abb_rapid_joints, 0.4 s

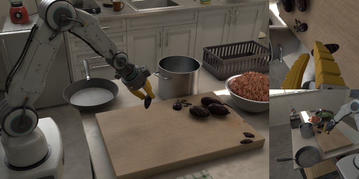R joints -15 25 118 2 55, 545 133 162, 56 15 -81, -49 -73 -47, 25. Torso joints 523. Camera 199 -782 763, 26 82 -51, 95 -31 -1
MoveAbsJ [-15.3,25.2,117.8,1.6,54.8], vmax, fine, tool0;
g_MoveTo 25.0;
Set_torso [523.4];

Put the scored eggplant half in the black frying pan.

MoveAbsJ [-26.8,23.7,130.6,-19.1,64.7], vmax, fine, tool0;
g_MoveTo 17.8;
